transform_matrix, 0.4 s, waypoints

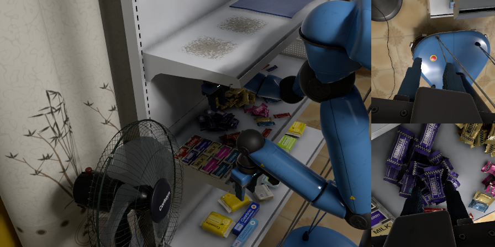R 587 -167 799, -6 -17 -98, -24 -95 18, 37. L 268 194 784, 10 -14 -99, -26 -96 11, 36. Base. Camera -126 999 1669, 49 -65 -57, -82 -57 -5
right matrix: 0.969 -0.238 -0.064 0.587 -0.246 -0.954 -0.169 -0.167 -0.021 0.179 -0.984 0.799; gripper: 0.037
left matrix: 0.960 -0.263 0.100 0.268 -0.248 -0.959 -0.137 0.194 0.132 0.107 -0.985 0.784; gripper: 0.036
base: 0.000 0.000 0.000

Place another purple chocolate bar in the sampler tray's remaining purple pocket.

right matrix: 0.953 -0.243 -0.183 0.577 -0.267 -0.956 -0.122 -0.173 -0.145 0.165 -0.976 0.767
